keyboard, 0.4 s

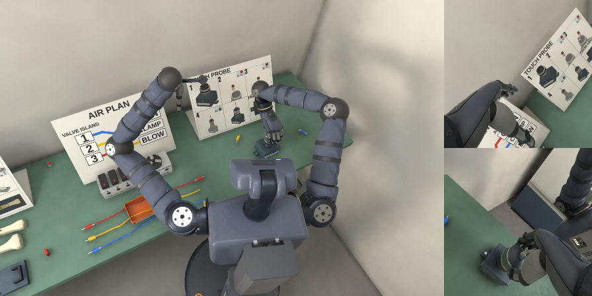R 273 1047 754, 0 100 0, 58 0 -82, 48, tips 15 17 124, 21 81 126, 3 79 125, -12 74 122, -27 76 109. L -119 843 768, 0 100 0, 10 0 -99, 96, tips 15 12 123, 21 -106 124, 4 -106 125, -13 -107 122, -28 -104 102. Base. Camera 1170, 5 84 54, 100 -5 0

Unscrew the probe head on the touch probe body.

R> s1 q4 x15
